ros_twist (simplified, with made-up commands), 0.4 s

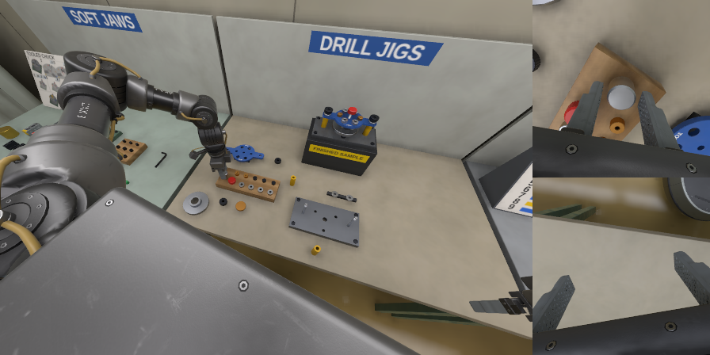R 361 -440 170, 0 0 -100, -51 86 0, 110. L 449 407 57, 0 -1 -100, 86 50 0, 40. Base. Head 27 54. Camera 116 33 660, 52 27 -81, 45 -89 0

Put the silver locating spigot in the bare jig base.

right_twist: {linear: {x: 0.000, y: 0.000, z: 0.000}, angular: {x: 0.00, y: 0.00, z: 0.00}}
right_gripper: {position: 0.110}
left_twist: {linear: {x: -0.001, y: 0.001, z: -0.016}, angular: {x: 0.00, y: 0.00, z: 0.00}}
left_gripper: {position: 0.040}
cmd_vel: {linear: {x: 0.000, y: 0.000}, angular: {z: 0.000}}
head: {pan: 0.00, tilt: 0.00}
